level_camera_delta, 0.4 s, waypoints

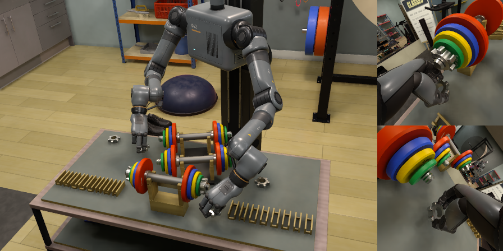R -251 910 1315, -16 99 -5, 8 -4 -100, 36, tips 15 19 123, 26 69 124, 6 74 124, -13 42 57. L 24 907 937, -22 95 23, 78 3 63, 37, tips 17 -20 124, 26 -75 124, 6 -70 125, -13 -42 57. Base. Camera 1727, -3 53 85, 100 6 0

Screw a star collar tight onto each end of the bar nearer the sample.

R497477481509508453485t506540486i499482494m500478492r500500500 L540480525532466514485t504462486i499519495m500520491r500500500
